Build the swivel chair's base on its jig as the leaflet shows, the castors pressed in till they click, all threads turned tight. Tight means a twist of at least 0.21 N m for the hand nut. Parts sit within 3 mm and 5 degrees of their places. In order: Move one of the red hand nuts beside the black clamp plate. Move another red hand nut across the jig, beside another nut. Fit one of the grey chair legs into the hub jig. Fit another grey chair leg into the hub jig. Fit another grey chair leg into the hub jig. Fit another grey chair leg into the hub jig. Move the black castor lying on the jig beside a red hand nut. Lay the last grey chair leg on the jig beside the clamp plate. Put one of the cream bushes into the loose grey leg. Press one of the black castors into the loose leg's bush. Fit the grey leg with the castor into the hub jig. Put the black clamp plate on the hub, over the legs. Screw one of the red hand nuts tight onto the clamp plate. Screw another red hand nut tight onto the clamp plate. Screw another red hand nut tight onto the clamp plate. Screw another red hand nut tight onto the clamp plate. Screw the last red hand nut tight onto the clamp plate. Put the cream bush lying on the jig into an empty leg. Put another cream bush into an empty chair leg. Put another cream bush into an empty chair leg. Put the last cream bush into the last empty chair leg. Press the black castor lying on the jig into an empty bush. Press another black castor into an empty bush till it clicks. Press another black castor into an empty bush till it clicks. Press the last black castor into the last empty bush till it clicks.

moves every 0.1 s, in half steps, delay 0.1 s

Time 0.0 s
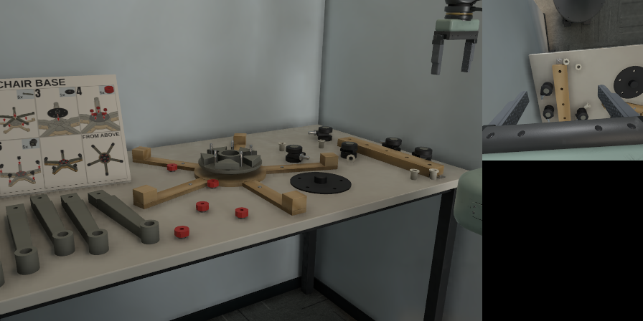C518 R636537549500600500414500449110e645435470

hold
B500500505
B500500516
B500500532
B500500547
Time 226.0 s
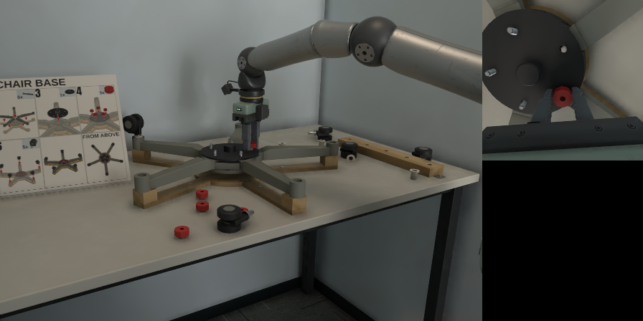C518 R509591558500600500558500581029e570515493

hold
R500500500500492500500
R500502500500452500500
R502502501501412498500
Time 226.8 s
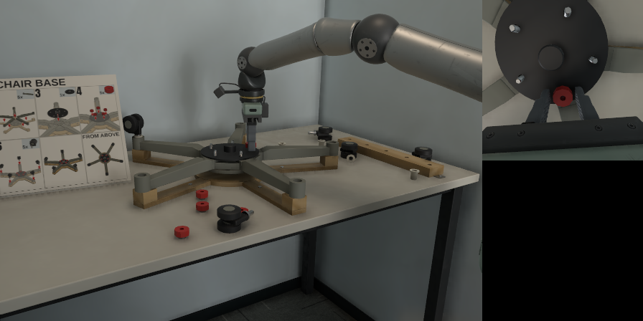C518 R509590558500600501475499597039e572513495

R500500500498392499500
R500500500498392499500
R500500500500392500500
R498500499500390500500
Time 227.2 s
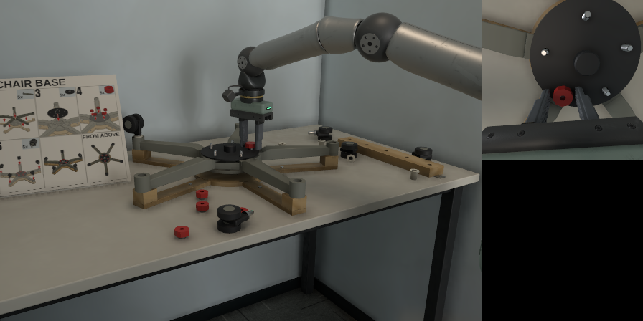C518 R509590558500600500411500546039e574513498

R500500500500392500500
R500502500500392500500
R500500500500392500500
R500500500498392499500
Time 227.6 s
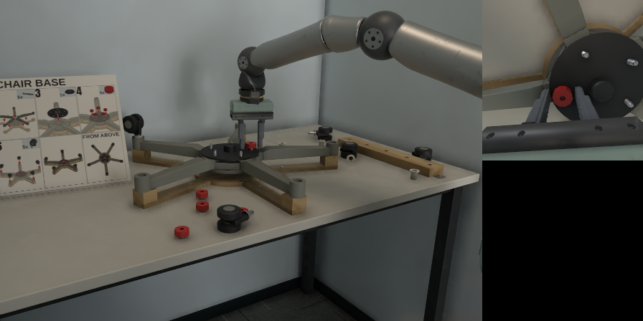C518 R509591558500600501406500465039e576512500

R500500500500392500500
R500500500500392500500
R500498500501390498500
R500500500501390498500
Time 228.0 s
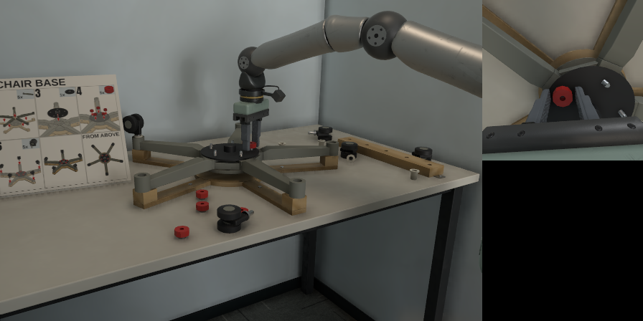C518 R509590558500600500463500407039e578513502

R500500500500392500500
R500500500500392500500
R500500500500392500500
R502500501500392500500
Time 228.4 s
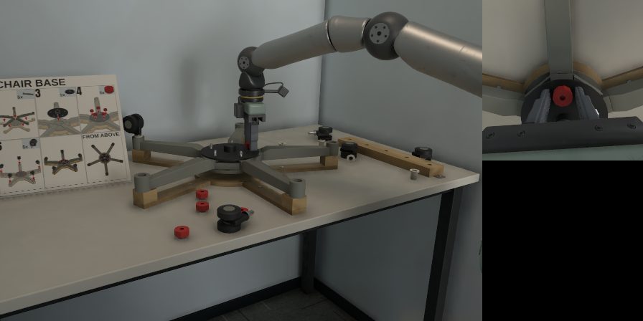C518 R509590558500600501545501411039e580513505

R500502500500392500500
R500500500501400498500
R500500500501438498500
R500500500500478500500
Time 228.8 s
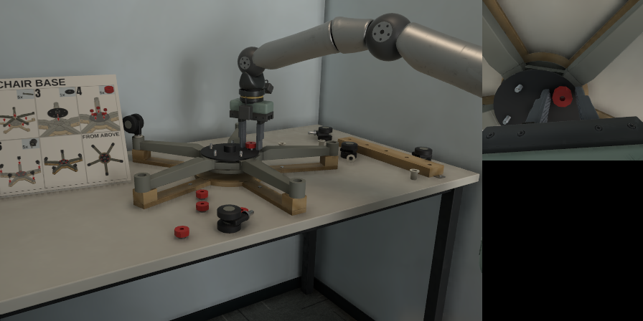C518 R509590558500600501594500466039e581514507

hold
R500498500500502500461
R500500500500502500500
R500500500
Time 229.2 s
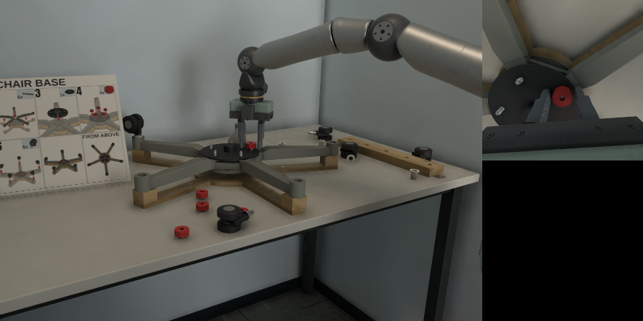C518 R509590558500600501595500470029e581514507

hold
R500500500500508500500
R500500500500546500500
R500500500500588500500
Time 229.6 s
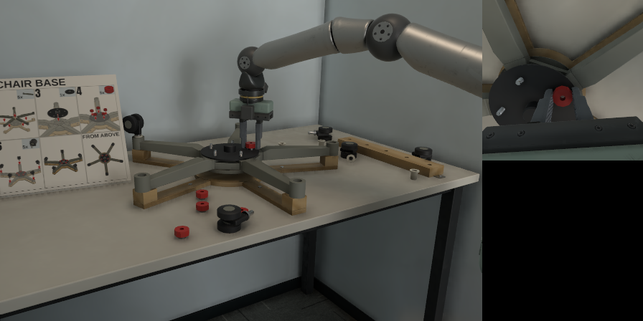C518 R509590558500600501593500463029e581514506

R500500500500604500500
R500500500500608500500
R500500500500610500500
R500500500500608500500
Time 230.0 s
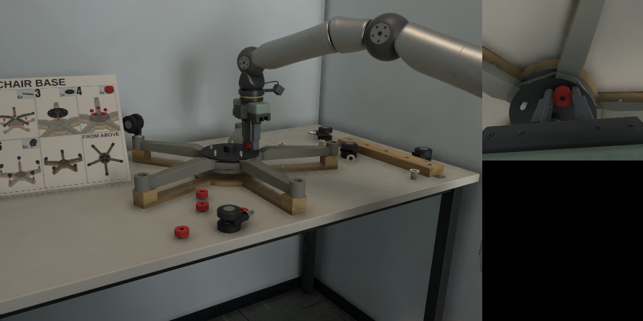C518 R509590558500600500538500407029e579513504

R500500500500608500500
R500500500500608500500
R500500500502608501500
R500500500502610501500
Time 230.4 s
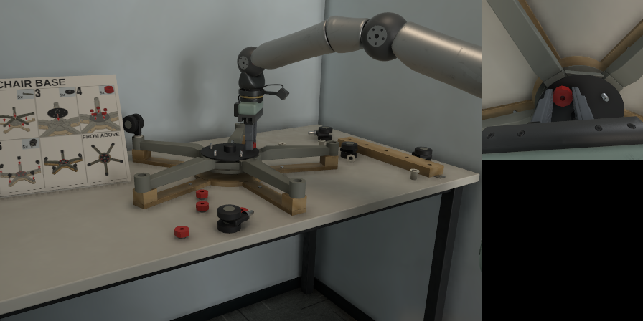C518 R509590558500600500457500410029e577513502

R500500500500608500500
R500500500500608500500
R500500500500610500500
R500500500500608500500
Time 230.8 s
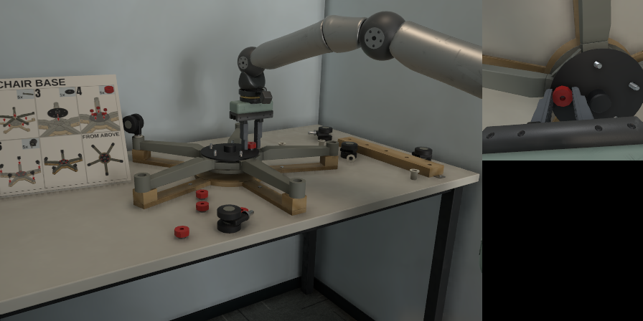C518 R509591558500600500404500472029e575513499

R500500500500608500500
R500500500500608500500
R500500500500608500500
R500500500500610500500
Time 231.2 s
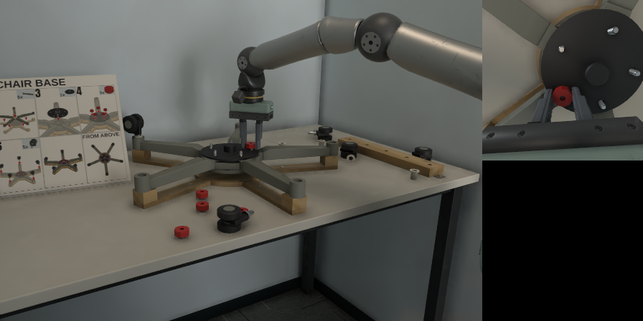C518 R509591558500600500415500552029e573514497

R500498500500610500500
R500498500500608500500
R500498500500608500500
R500498500500608500500
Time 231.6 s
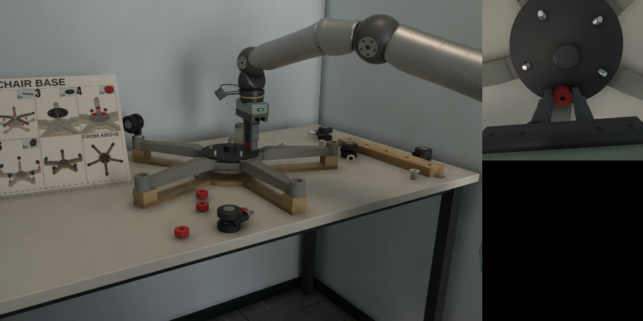C518 R509591558500600500482500598029e571514495

R500498500500608500500
R500498500500602500500
R500498500500562500500
R500498500500520500500
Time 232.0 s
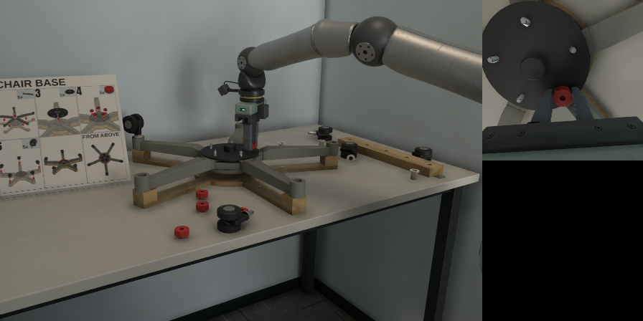C518 R509591558500600500555500583029e570515493

hold
hold
R500498500500500500510
hold
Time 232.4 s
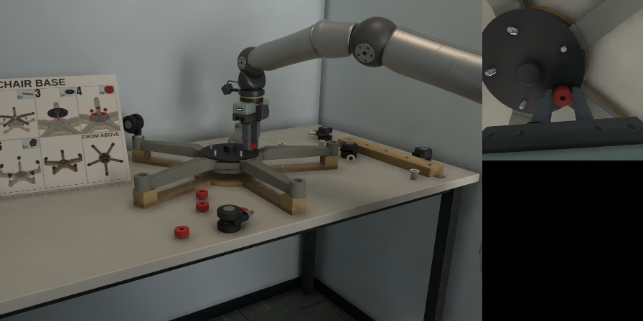C518 R509590558500600500558500582038e570515493

hold
hold
R501502498500476500500
R500502500500432500500
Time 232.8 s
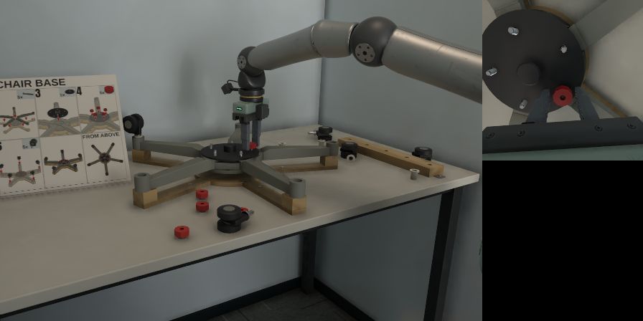C518 R509590558500600500552500586039e570515493

R500500500500400500500
R500500500500392500500
R500498500500392500500
R502500501500392500500
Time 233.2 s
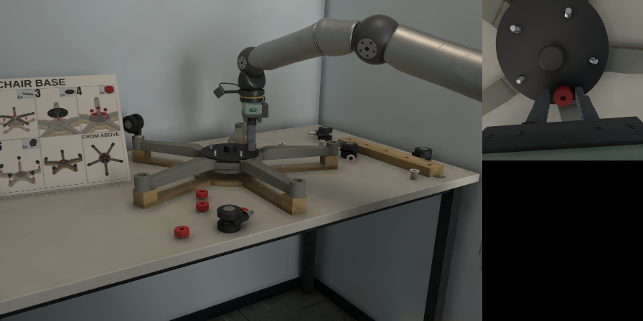C518 R509590558500600500475500597039e572514495

R500500500500392500500
R498500499500390500500
R500500500500390500500
R502500501500392500500
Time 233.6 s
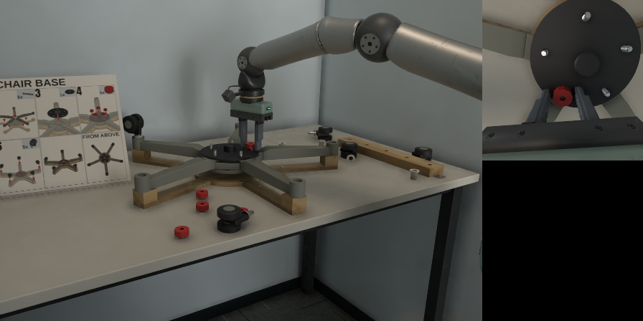C518 R509590558500600500411500546039e574513497

R500500500500392500500
R500500500500392500500
R500500500500392500500
R502500501501392498500
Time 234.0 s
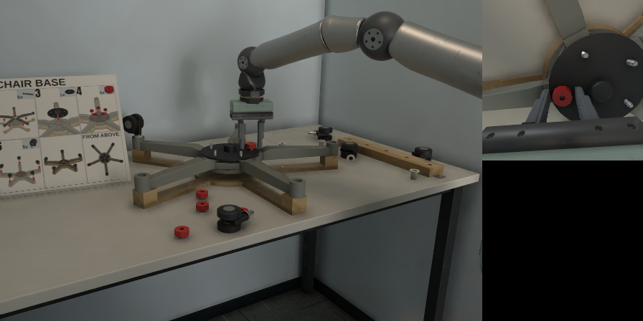C518 R509590558500600500403500475039e575513499

R500500500501392498500
R500500497500390500500
R500500500498392499500
R500500500500392500500
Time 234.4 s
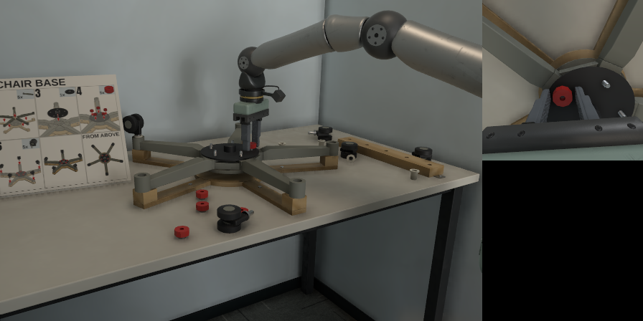C518 R509590558500600500464500407039e578513502

R500502500500392500500
R502498501500392500500
R500500500500392500500
R500500500500392500500
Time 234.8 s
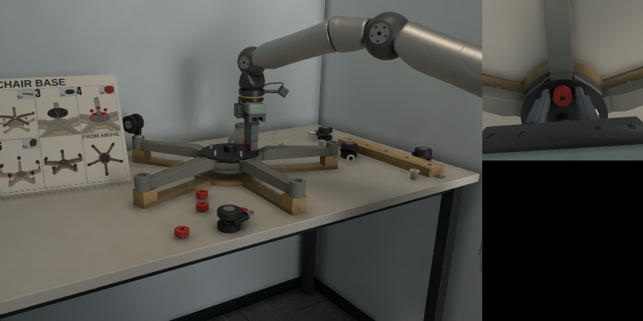C518 R509590558500600500545500411039e580513505

R498500499500392500500
R500502500501392498500
R502500501500416500500
R498500499500460500500
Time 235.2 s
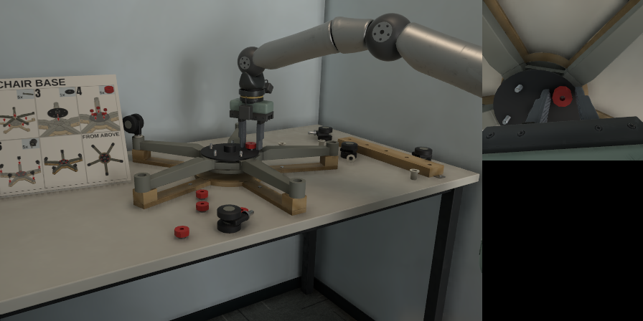C518 R509591558500600500594500466039e581514507

hold
hold
R500500500500500500461
R500500500
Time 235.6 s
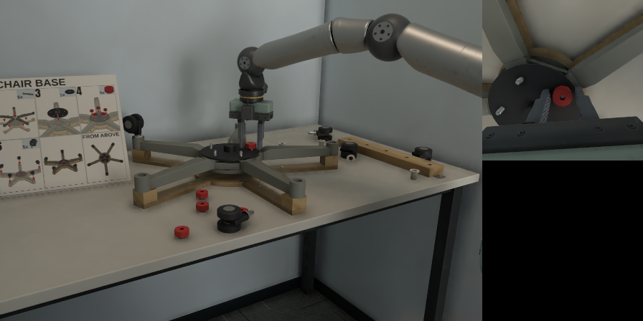C518 R509591558500600501595500470034e581514507

hold
hold
R500500500500526500500
R500500500500568500500
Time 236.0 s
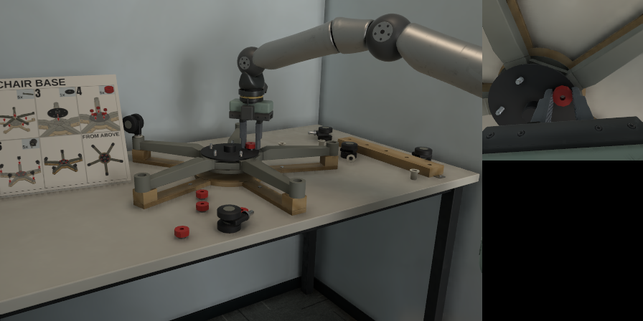C518 R509591558500600501593500463029e581514506

R500500500500596500500
R500500500500606500500
R500500500500608500500
R500498500500606500500
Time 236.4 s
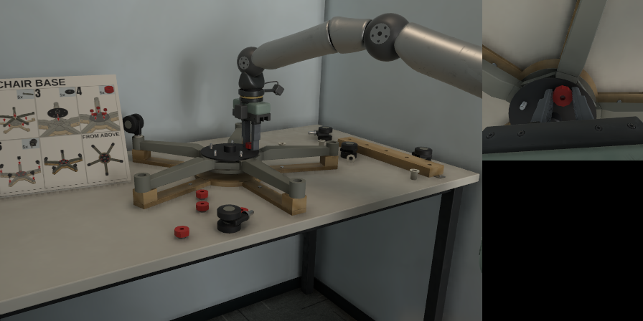C518 R509591558500600500540500408029e579513504

R500498500502606501500
R500498500502606501500
R500498500500606500500
R500498500500606500500
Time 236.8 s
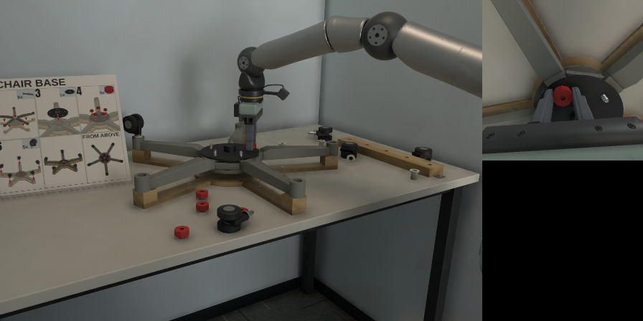C518 R509591558500600500460500408029e577513502

R501498498500606500500
R501498498500606500500
R501498498500606500500
R500498500500606500500
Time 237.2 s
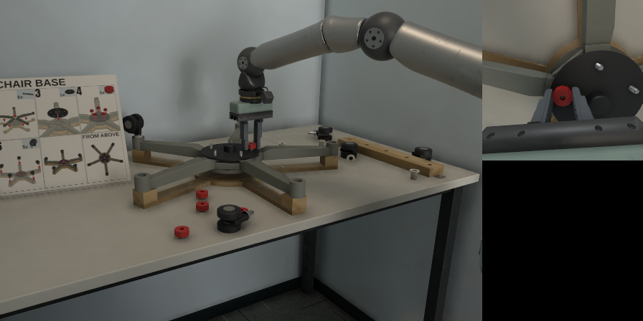C518 R509591558500600500406500466029e576513500

R500498500500606500500
R500498500500608500500
R501498498502608501500
R500498500502606501500
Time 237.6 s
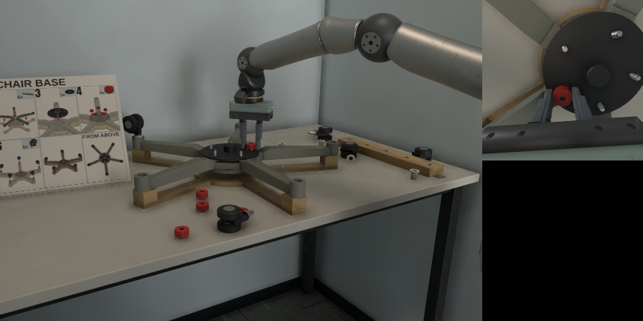C518 R509591558500600500411500546029e574513497

R500498500500606500500
R500498500500608500500
R500498500500582500500
R500498500500538500500
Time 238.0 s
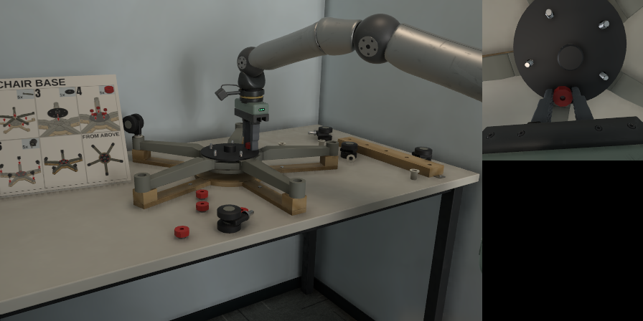C518 R509591558500600500465500594028e572514495

hold
hold
R503500500500536500500
R503500500500566500500
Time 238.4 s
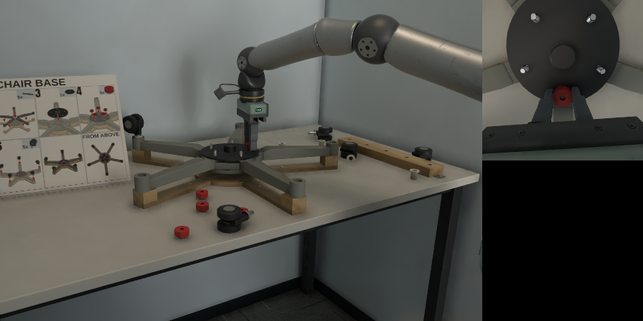C518 R509591558500600500479500598028e572514495

R501500498500548500500
R500500500500520500500
hold
hold
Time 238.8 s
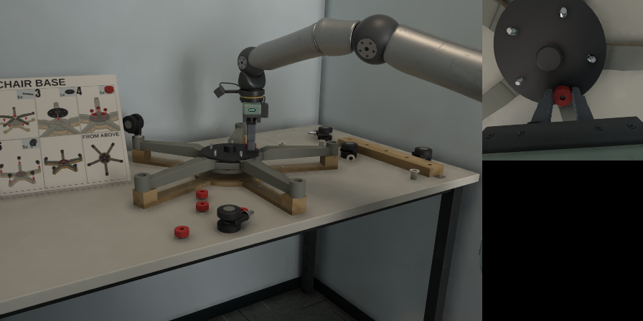C518 R509591558500600500501500600029e571514494

hold
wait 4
R501502498500536500500
R501502498500564500500
R500502500500546500500
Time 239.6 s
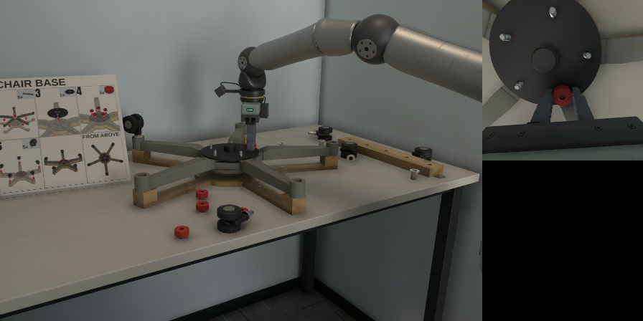C518 R509591558500600500525500597030e571514494

R500500500500516500500
hold
hold
R500500500500536500500
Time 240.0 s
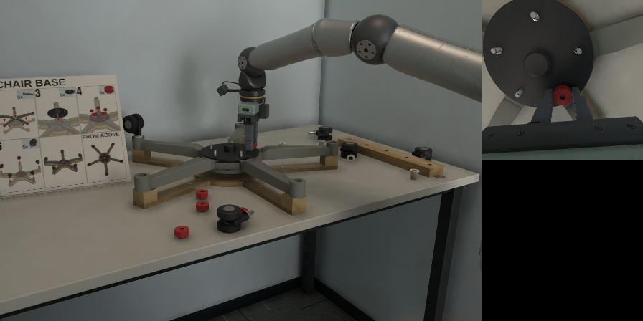C518 R509591558500600500531500595029e571514494

R500500500500566500500
R500500500500546500500
hold
hold
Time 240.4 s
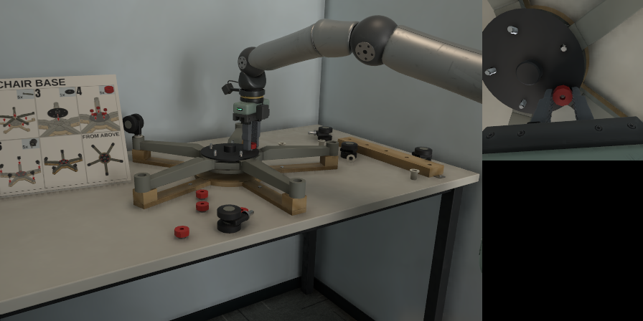C518 R509591558500600500558500581029e570515493

R500500500500502500520
hold
hold
hold
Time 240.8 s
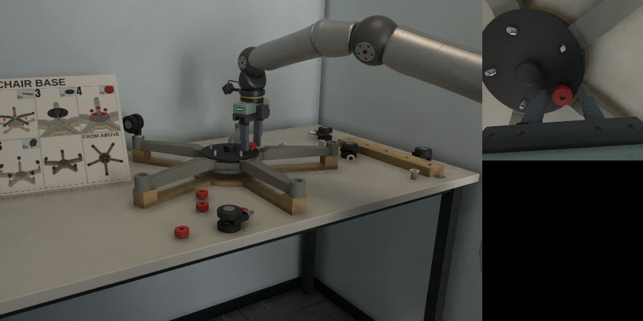C518 R509591558500600500559500581049e570515493

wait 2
R500492500
R498480499
R492472488503500503500
R483470471505498507504
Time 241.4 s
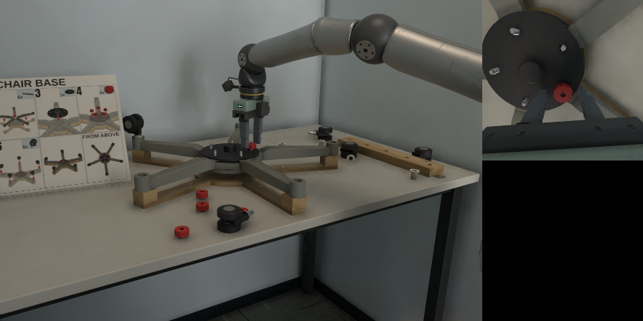C518 R509588558499600500559500581049e570514493

R468478443507494514500
R457492422510492519500
R449500407513490522500
R444502403513490522500
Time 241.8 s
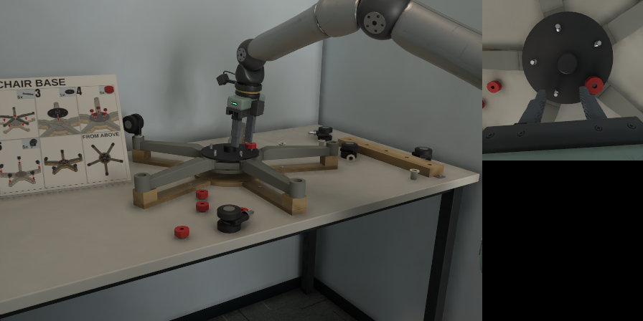C518 R500584541485599508554502584053e569497477

R443504399514490523500
R443506399514490523500
R447504403516492522500e497474425
R452504415514492520500e494484428
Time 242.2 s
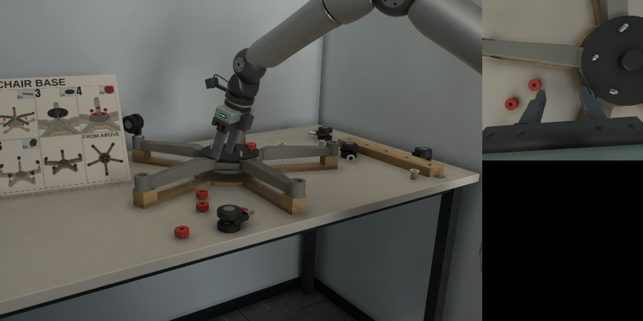C518 R487586519468593517548501588053e570489460

R463502436511494515500
R478502462506496508500
R489502482502498504500
hold
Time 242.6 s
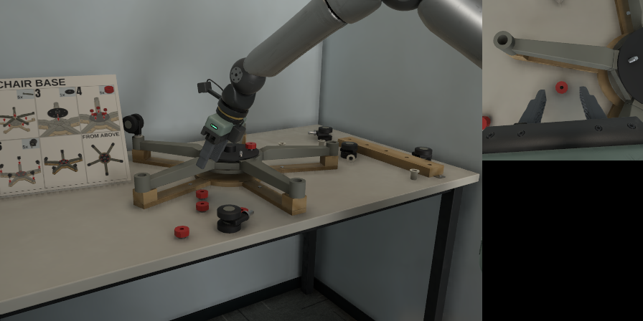C518 R481586509460589520545500589053e569488452

R500500500
hold
R500502500
R499512502
R495524503
